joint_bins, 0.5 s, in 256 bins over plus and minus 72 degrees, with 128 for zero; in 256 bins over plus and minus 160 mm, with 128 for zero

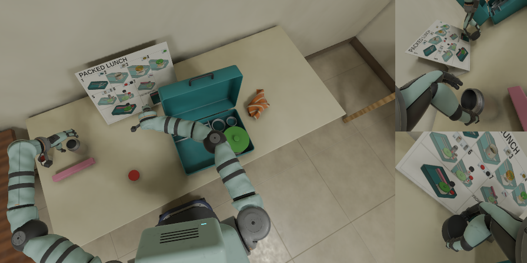R joints 96 23 -80 58 76 -76 91, 690 -7 841, 0 0 -100, 100 -8 0, 53, tips 12 9 105, 17 75 108, 3 74 106. L joints 78 66 -57 57 134 -76 -28, 660 355 896, 0 0 -100, -64 77 0, 66, tips 12 0 104, 18 -79 105, 4 -78 105. Torso joints 172. Base. Camera 240 -51 1823, 28 -16 -95, -36 -93 5

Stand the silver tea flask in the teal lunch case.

128 128 128 128 128 128 128 119 129 127 128 128 129 127 128 128 128 125 126 129 127 127 131 125 208 128 128 128 128 128 128 128 128 128 128 128 128 128
